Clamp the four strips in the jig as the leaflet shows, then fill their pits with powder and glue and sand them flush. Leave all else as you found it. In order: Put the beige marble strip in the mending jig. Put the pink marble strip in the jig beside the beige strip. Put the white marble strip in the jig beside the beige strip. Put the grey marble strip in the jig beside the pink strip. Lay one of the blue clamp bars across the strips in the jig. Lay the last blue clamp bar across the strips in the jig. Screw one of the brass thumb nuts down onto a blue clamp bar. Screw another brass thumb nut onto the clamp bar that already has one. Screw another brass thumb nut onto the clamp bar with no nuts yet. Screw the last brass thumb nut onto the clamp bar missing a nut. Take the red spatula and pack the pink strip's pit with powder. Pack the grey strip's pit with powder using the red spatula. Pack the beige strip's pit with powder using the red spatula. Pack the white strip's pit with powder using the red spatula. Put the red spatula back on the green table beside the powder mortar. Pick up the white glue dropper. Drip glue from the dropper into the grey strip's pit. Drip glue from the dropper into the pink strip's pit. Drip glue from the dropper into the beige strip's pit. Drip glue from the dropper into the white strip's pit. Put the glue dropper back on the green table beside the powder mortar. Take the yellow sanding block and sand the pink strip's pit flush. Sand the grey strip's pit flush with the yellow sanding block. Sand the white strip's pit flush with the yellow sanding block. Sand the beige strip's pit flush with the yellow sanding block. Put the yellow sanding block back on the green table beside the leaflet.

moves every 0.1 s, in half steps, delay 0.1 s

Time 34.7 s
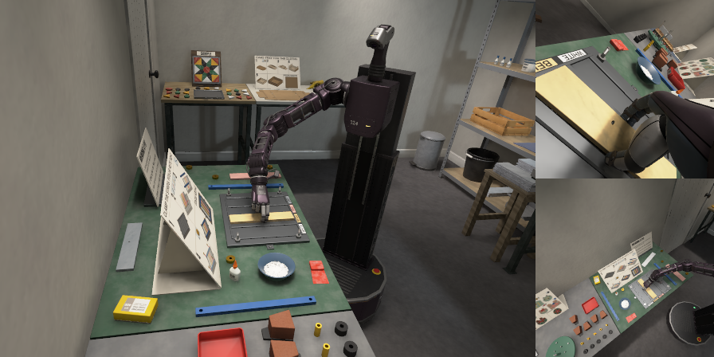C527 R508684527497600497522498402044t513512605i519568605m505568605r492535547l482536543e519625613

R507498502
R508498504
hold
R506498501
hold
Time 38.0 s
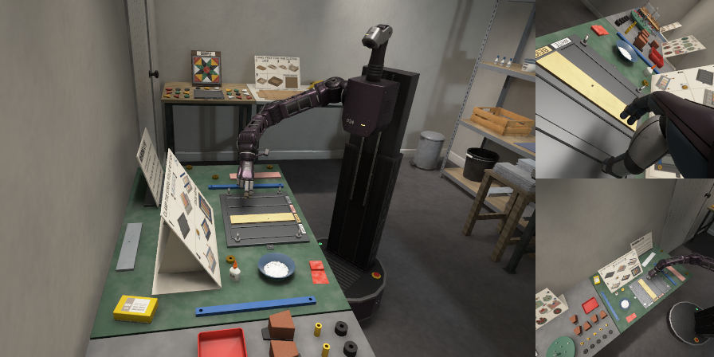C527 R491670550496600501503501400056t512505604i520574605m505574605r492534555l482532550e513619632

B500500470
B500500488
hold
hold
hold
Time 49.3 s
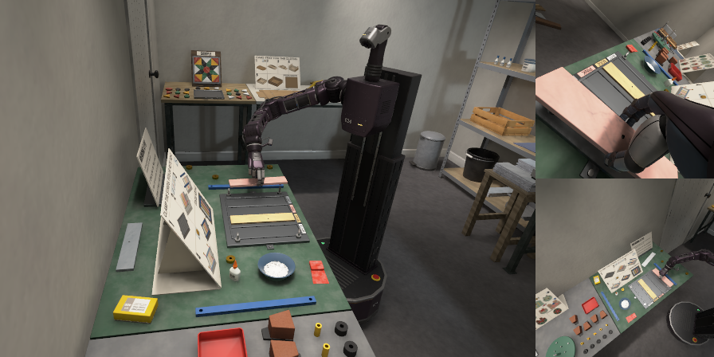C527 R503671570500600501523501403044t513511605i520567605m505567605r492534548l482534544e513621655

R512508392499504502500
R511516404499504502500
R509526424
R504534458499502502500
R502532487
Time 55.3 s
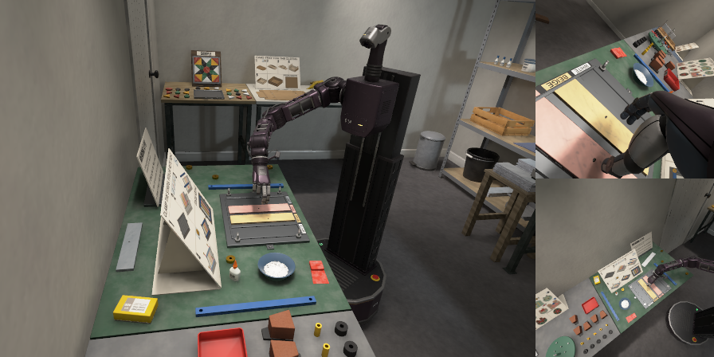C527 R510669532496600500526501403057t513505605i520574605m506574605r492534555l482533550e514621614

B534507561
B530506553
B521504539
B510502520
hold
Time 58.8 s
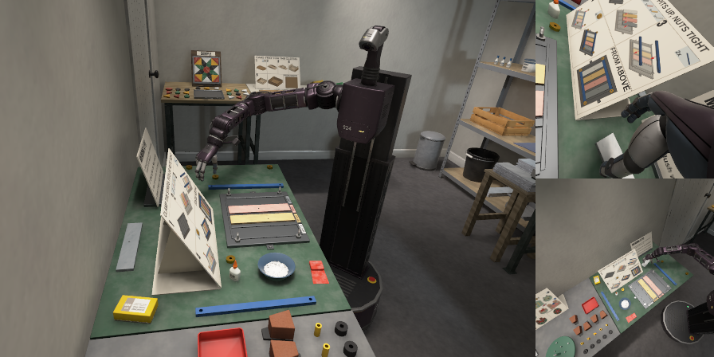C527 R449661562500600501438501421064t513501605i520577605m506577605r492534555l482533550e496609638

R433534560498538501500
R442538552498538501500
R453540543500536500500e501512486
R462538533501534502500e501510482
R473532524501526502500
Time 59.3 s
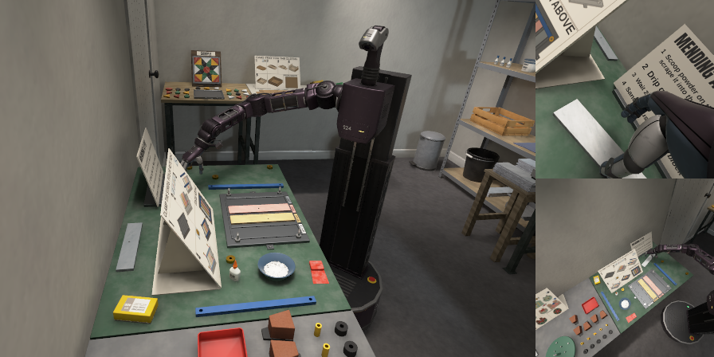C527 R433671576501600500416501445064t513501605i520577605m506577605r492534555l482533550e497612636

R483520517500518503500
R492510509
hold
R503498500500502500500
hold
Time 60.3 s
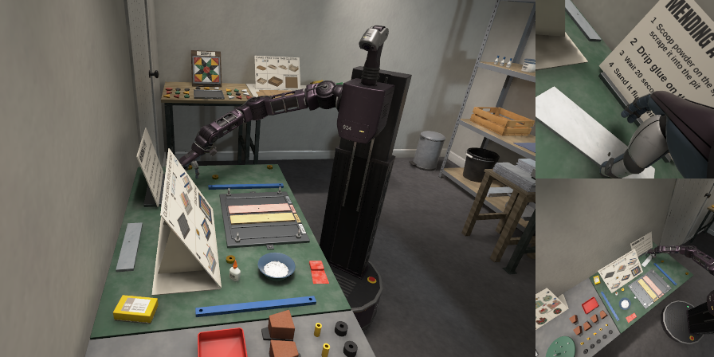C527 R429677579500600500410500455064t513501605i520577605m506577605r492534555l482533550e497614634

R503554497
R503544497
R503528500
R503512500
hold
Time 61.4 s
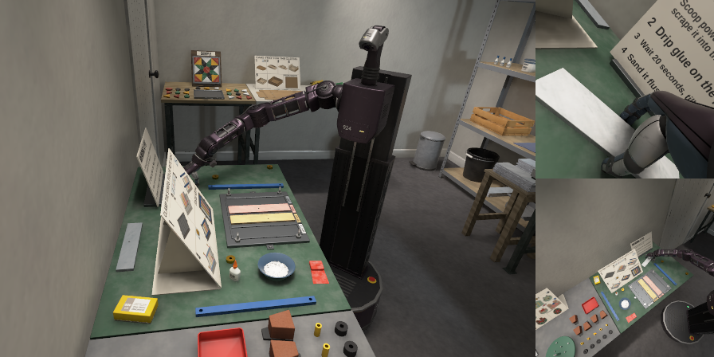C527 R429688578500600500410500455056t513505605i520573605m506574605r492534555l482533550e499620628

Rt500504500i500495500m500495500
Rt500504500i500495500m500495500
Ri500499500m500495500
Rt500500499m500499500
Rt500512499i500494500m500494499r500500499l501500499
Rt501525495i499487498m499489497r500500497l501500498
Rt502533492i499483497m499484496
Rl500500498
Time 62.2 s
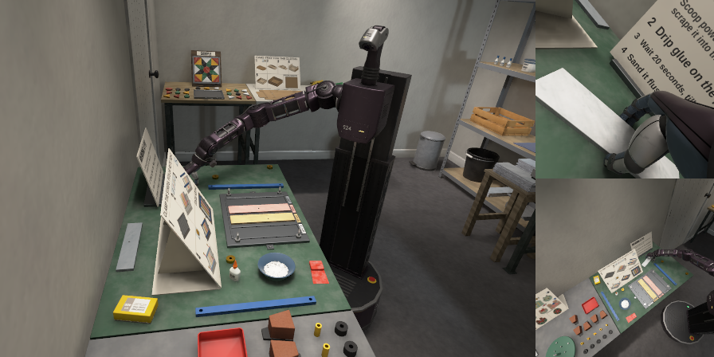C527 R429688578500600500410500455045t513510604i520568606m505568605r492534554l482533549e499620628

Rt503533491i499481496m500482495r500500498l500500498
R503488500r500500498
R503470500r500500498l501500498
R504442499500498500500r500500498
R509414495500494500500
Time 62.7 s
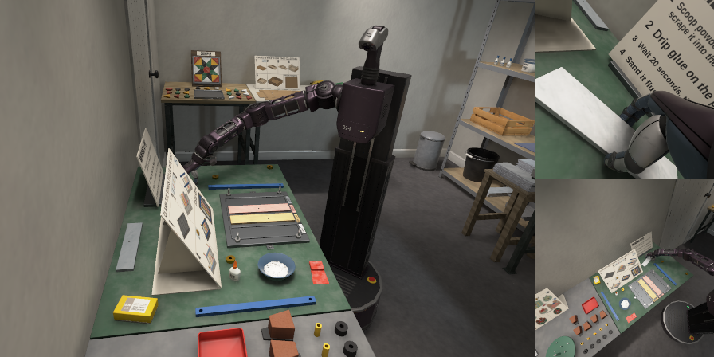C527 R429684578500600500411500455044t513510605i521567605m506567605r492533550l483533546e498618631

R521406485500486500500t503534490r500500498l500500498
R539422471498474501500
R554442459500466500500
R565454450500462500500
R572460442500462500500r500501499l500501499
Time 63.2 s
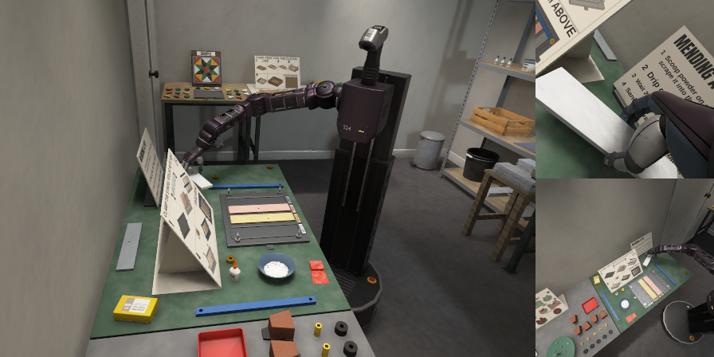C527 R437667572500600500421500439044t513510605i521567605m506567605r492533549l482533544e497611638

R579468436500464500500e496490495
R586474431499466498500e497494490
R588480431499468498500e497500484
R588486431499470498500t504534490r499501499l500501500e498506476
R589488428500470500500
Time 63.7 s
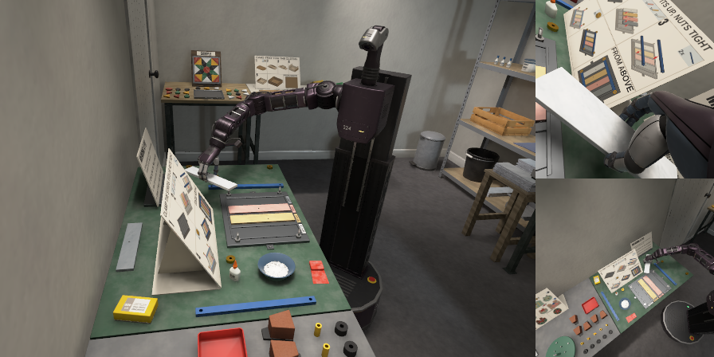C527 R457661555500600500443500418044t513510605i521567605m506567605r492534548l482534543e496609637

R587492430500472500500
R587496430500472500500
R590500430499472498500
R589502428499472498500
R587504430500470500500
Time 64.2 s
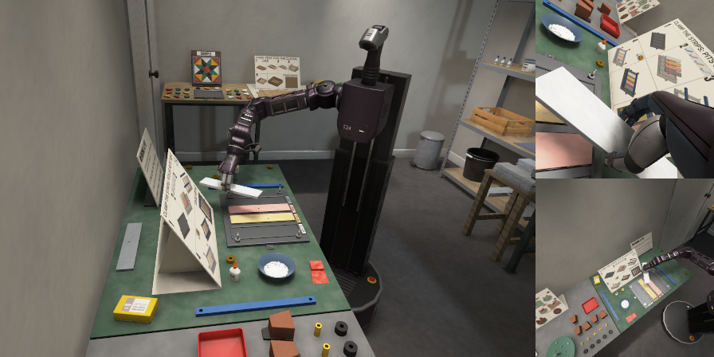C527 R479661537500600500465500406044t513510605i521567605m506567605r491535547l482535543e496613627

R587508430500470500500
R587514432500468500500e512516439
R585520434500466500500e515516436
R577524440500464500500e519516441
R568532448499464498500e523520446
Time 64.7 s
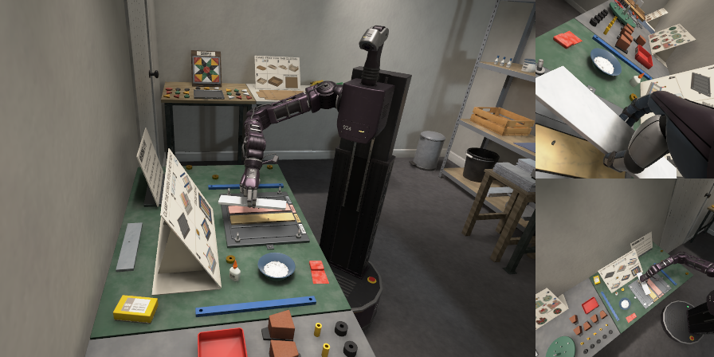C527 R502666518500600501496501400044t514510605i521567605m506567605r491535547l482535543e501619607

R556538458497464500500e524520453
R543546468498468501500e524524460
R531546478498478501500e520520471
R518542491500488500500
R506528498
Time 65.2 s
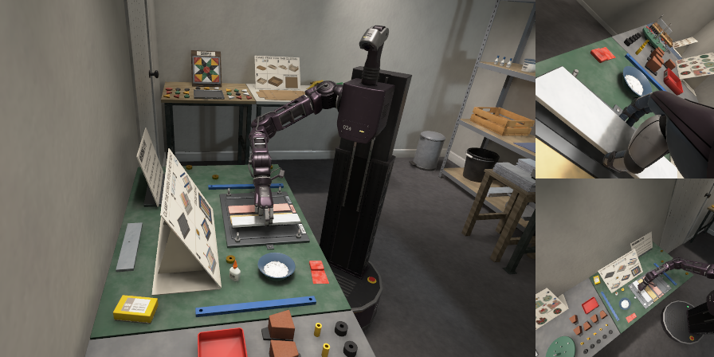C527 R512677510500600500519500402044t514510605i521567605m506567605r491535547l482535543e505623599

hold
R501500502
hold
hold
R501500502497502505500
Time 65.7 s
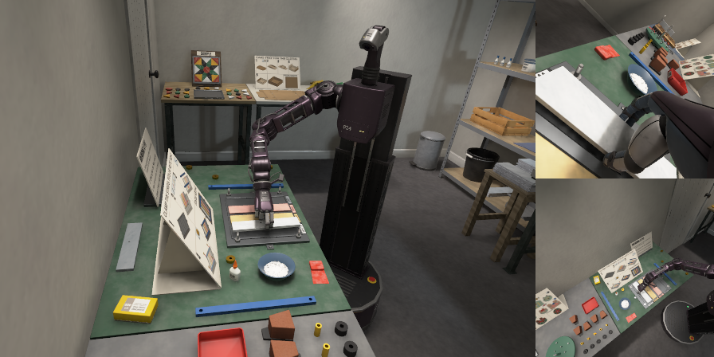C527 R512680510500600500520500402044t514510605i521567605m506567605r491535547l482535543e507625598

R501504502492502509500
R503508503488502507500
R501508502488502504500
R501508502493500503500
R503508500
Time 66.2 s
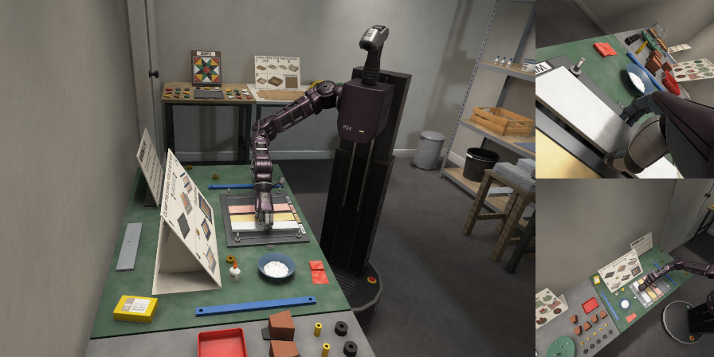C527 R511682510495600493518494402044t514510605i521567605m506567605r491535547l482535543e506627601

R503506500
hold
R504498502500498500500
R504498502503496500500
R504500499508498501500
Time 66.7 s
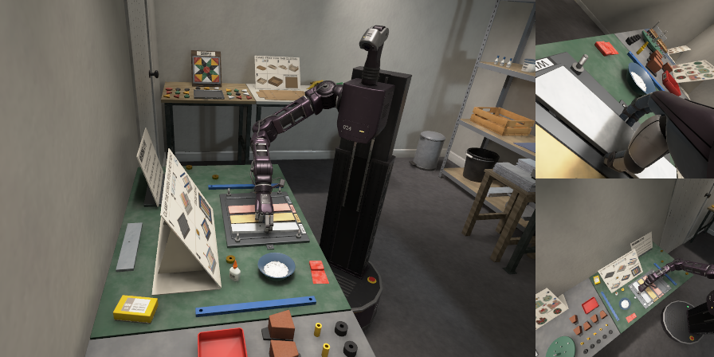C527 R511684510495600492520493402044t514510605i521567605m506567605r491535547l482535543e507628601

R503500497513500503500
R503500497511502504500
R504498499507502502500
R508498501
hold
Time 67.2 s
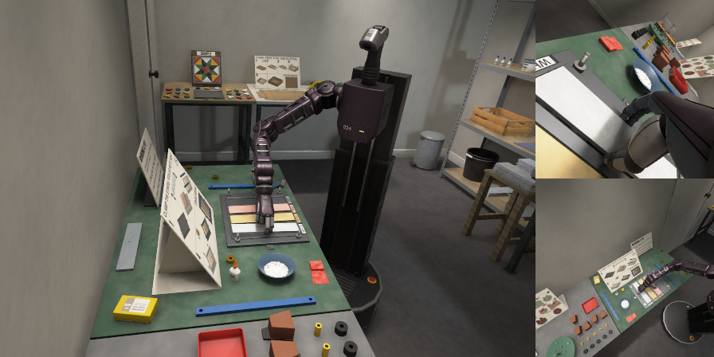C527 R512684510494600500519501402044t514510605i521567605m506567605r491535547l482535543e508627597

R507500502
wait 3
Rt501518497i499491499m499491498
R503498500t501500500i500500501m500499500
Rt500498500i500502500m500502500
R503496500t500497500i500505500m500504500
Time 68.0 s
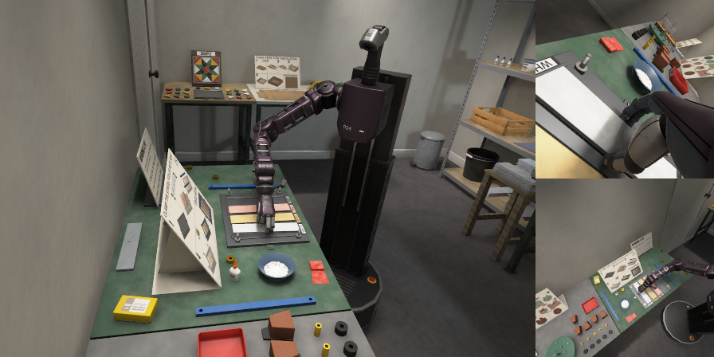C527 R512684510494600500519501402046t514509605i520567605m506567605r491535547l482535543e508627598

Rt500493500i500508500m500508500r500500501l500500501
Rt499495500m500506500r500499505l500500503
Rt499498500i500502500m500502500r500499504l500499503
Rt499501500l501498504
Rt499502500r500500502l500499503
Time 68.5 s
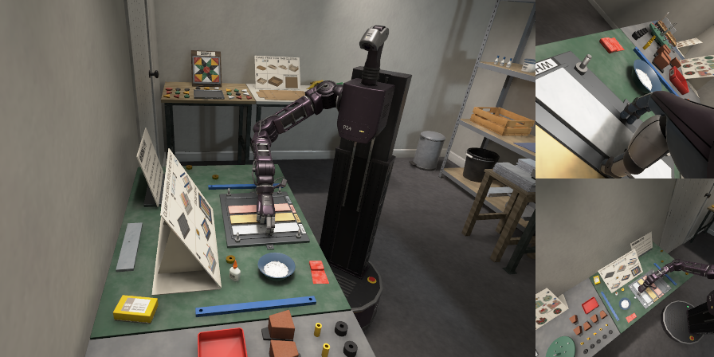C527 R513684510494600500519501402059t513503605i520575606m506574605r491534551l481535545e508627598

R503488500
R503470500r500500502
R504444499l501500501
R509420495500502497500r500500502
R522408490501506492500
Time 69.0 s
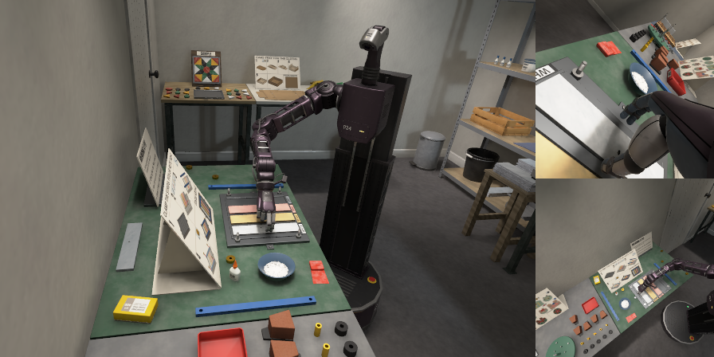C527 R513676510494600500519501402057t512505605i520574605m506573605r491534553l482534549e505623598

R541408480499508483500r500500502l500500501
R557410472498512478500
R563416470498512476500l500499501e502472470
R563414470498514476500
R563414470498514476500
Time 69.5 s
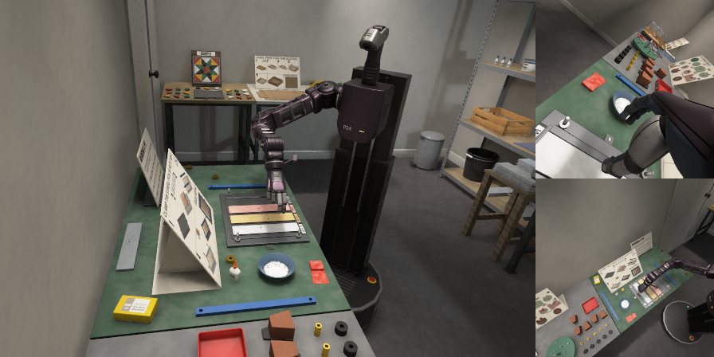C527 R525654504510599499510498401057t512505605i520574605m506573605r491534556l482533550e505616592

R563414470498514476500
R563416470497512477500
R563418470497512477500
R563416470497512474500
R561416471498514476500
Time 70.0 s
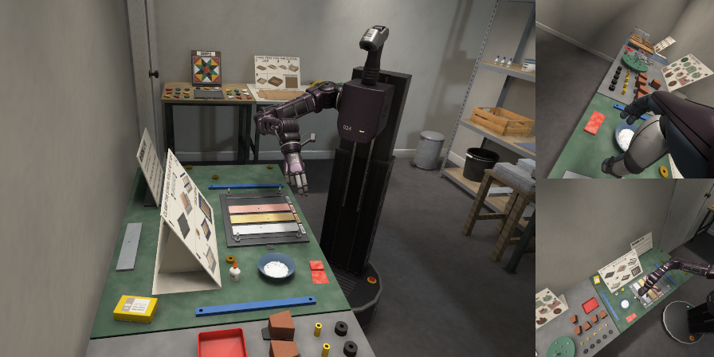C527 R539634496528596495498495400057t512505605i520574605m506573605r491534556l482533550e508611584

R561416471497514477500
R563416470497514477500
R563416470497512474500
R563418470498512476500e527460463
R563416470497514477500e529460463
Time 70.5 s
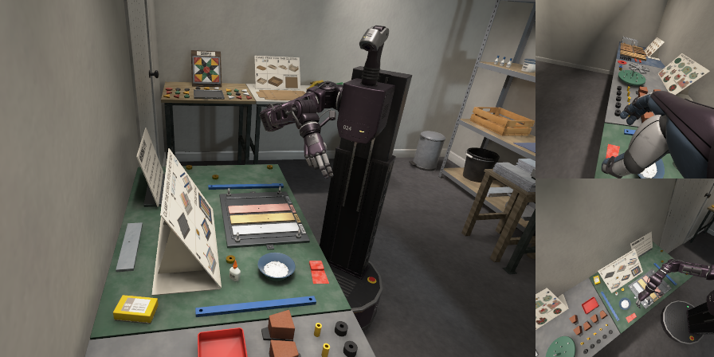C527 R557610488550586488484495401057t512505605i520574605m506573605r491534556l482533550e516602572

R563418473497514477500e528454467
R560424475497512477500e527454470
R549436478498510481500e522458477
R536452484497508487500
R524470491498504491500
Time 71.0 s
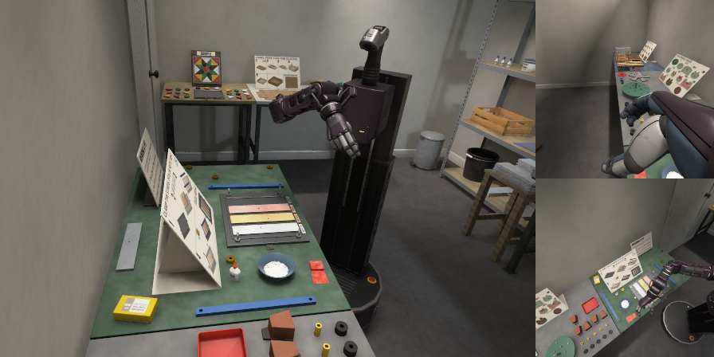C527 R571591481563575481473497404057t512505605i520574605m506573605r491534556l482533550e522591565

hold
hold
hold
hold
Rt500499500i499502500m499496499
Rt500494500i496507500m498482492
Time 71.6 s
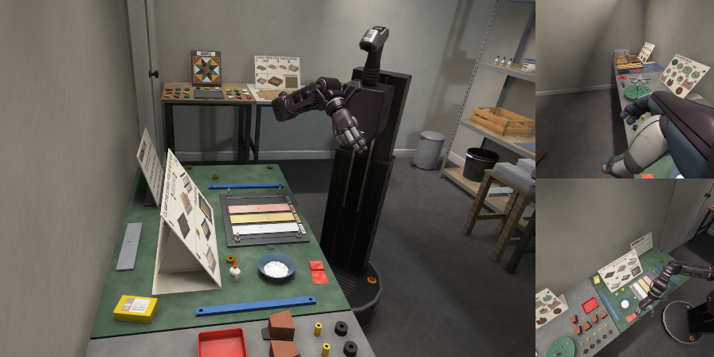C527 R573589480565573479472498404056t512505605i520574605m506573605r491534556l482533550e523591564

Rt500489500i494512500m499469477
Rt500487499i494512499m500470466
Rt500490498i496508498m503482467
Ri498503499m501494480
hold
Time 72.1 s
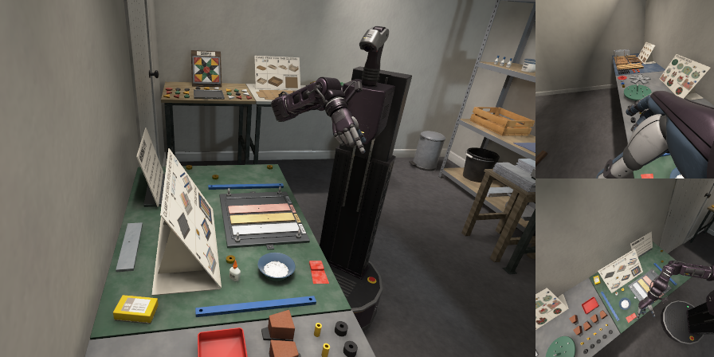C527 R573589480565573479472498404059t512491604i513587604m505537567r491534556l482533550e523591564

Rm500500497
hold
B504500494
B512500484
B522500472
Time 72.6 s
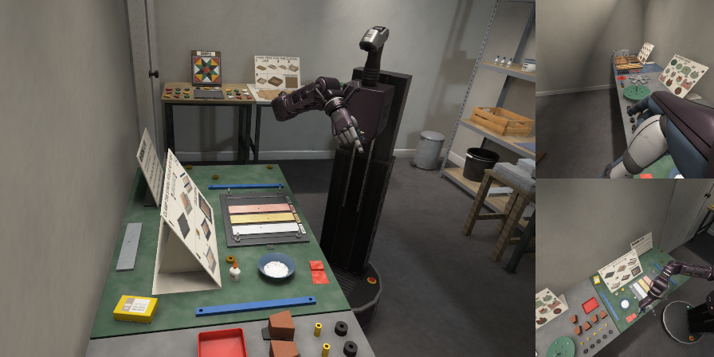C527 R571588480565573479471497404061t512489603i513589604m505537562r491534556l482533550e523591564

R498502494 B531500461
B539499451
B545499442
B552498434
B557497427
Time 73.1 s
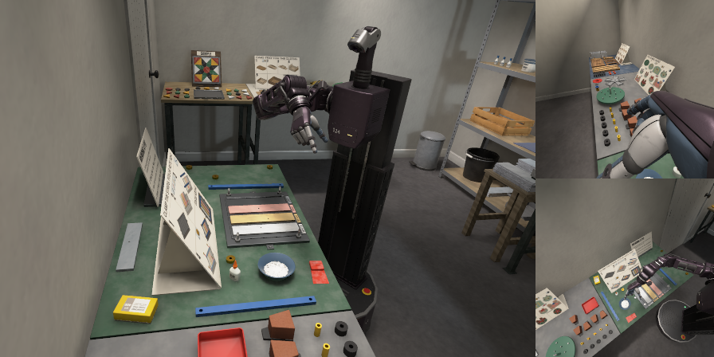C527 R532588473559573466453497412061t512489603i513589604m505537562r491534556l482533550e500591566

B559497424
B562497420
B563497418
B563496419
B560496422
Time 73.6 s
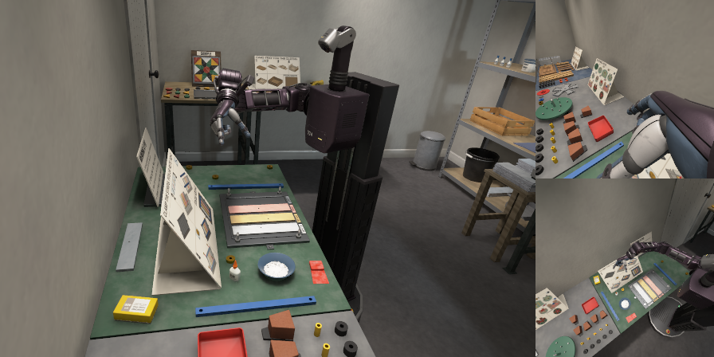C527 R478589476549573452432498427061t512489603i513589604m505537562r491534556l482533550e475591573

B558497426
B552498432
B547498440
B540499448
B533500457
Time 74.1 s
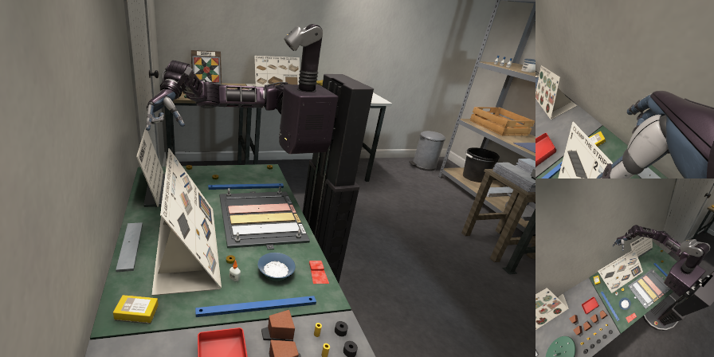C527 R426589495534573441415498447061t512489603i513589604m505537562r491534556l482533550e446590591

B524500469
B515500481
B506500491
hold
hold
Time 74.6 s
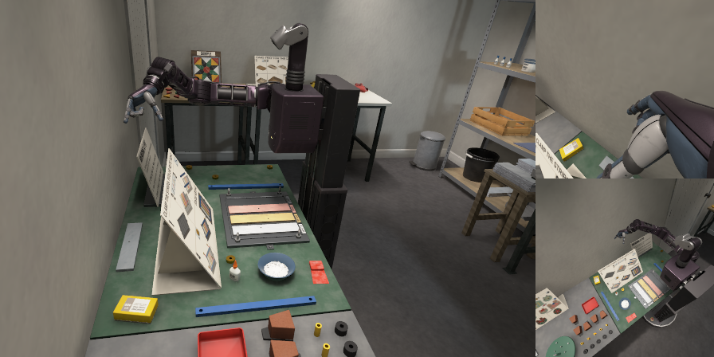C527 R415589502530573439412498453061t512489603i513589604m505537562r491534556l482533550e441590596

hold
hold
hold
hold
hold
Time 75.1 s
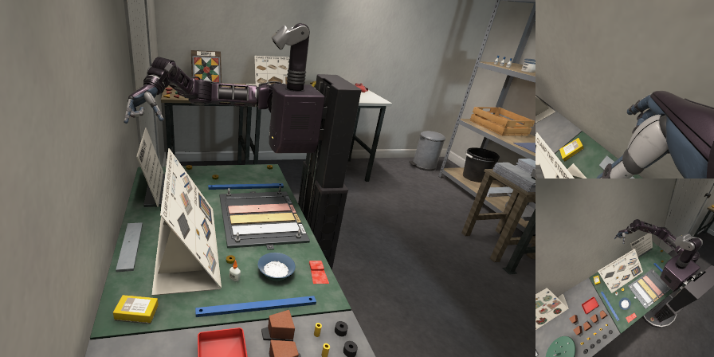C527 R415589502530573439412498453061t512489603i513589604m505537562r491534556l482533550e441591596

hold
hold
R502500498
R504508498e500508500
R504520498e500522500
R502534498e500534500
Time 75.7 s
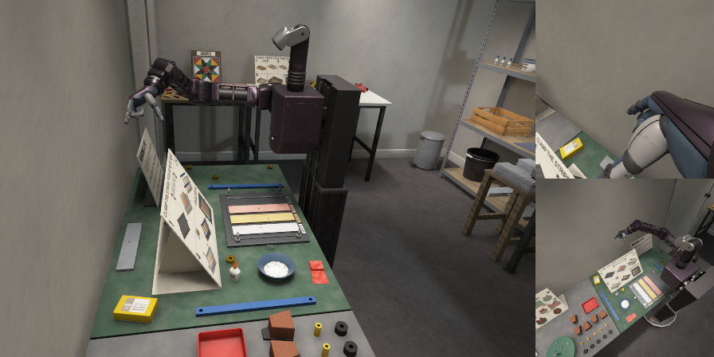C527 R415591502530573439412498453061t512489603i513589604m505537562r491534556l482533550e441593596

R502546498e500544502
R502550498e500548502
R504546500e500546500
R504544500e500546500
R504544498e500546500
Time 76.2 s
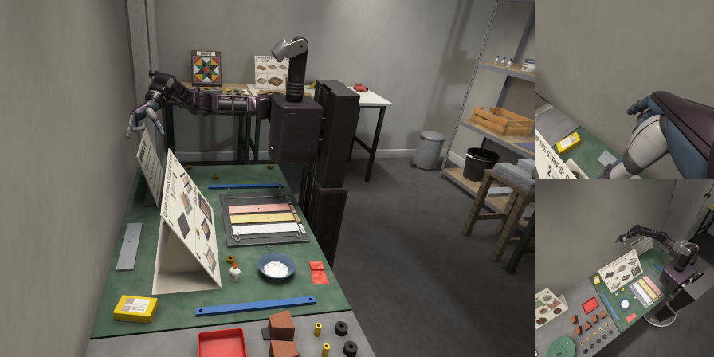C527 R415602502530573439412498453061t512489603i513589604m505537562r491534556l482533550e441602596

R502544498e500546500
R502544498e500544500
R502542498e500542500
R502538498e500540500
R504536498e500538500
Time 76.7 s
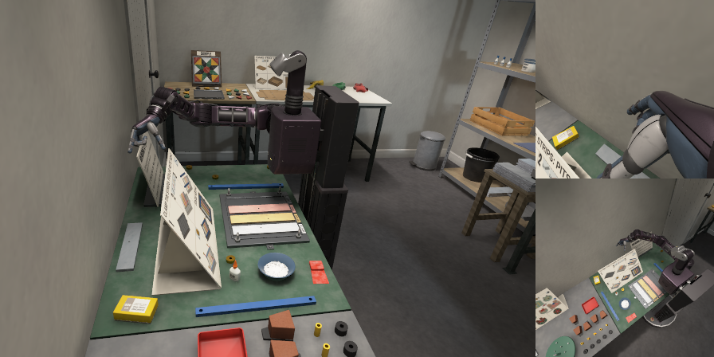C527 R415613502530573439412498453061t512489603i513589604m505537562r491534556l482533550e441614596

R504530498e500534498
R502518500e500524496
Re500510498
hold
hold
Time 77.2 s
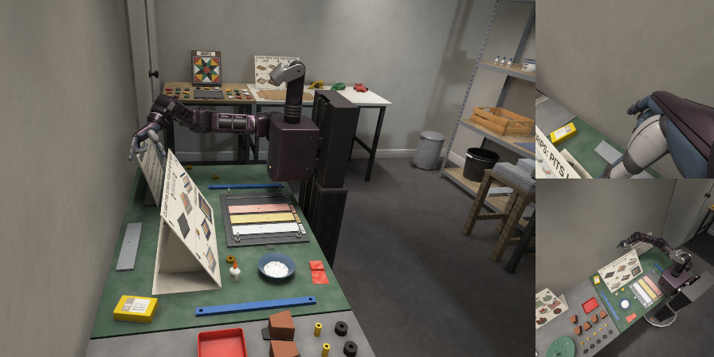C527 R415618502530573439412497453061t512489603i513589604m505537562r491534556l482533550e441620596

hold
hold
R497514494t501505501i500495501
R491526487498502500500t501512503i500493502r500500499l501500499
R485536485t500509501i500497501r501500500l501500500
R483540486498502500500t500506500i500494500
